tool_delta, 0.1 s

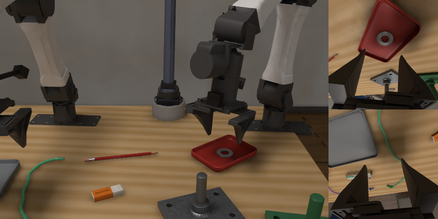R -309 333 577, 2 100 -6, 100 -2 -3, 75. L 141 395 715, -12 98 -17, 81 0 -58, 75. Camera 455, 0 42 91, 100 0 0

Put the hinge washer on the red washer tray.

L493499475500499500500
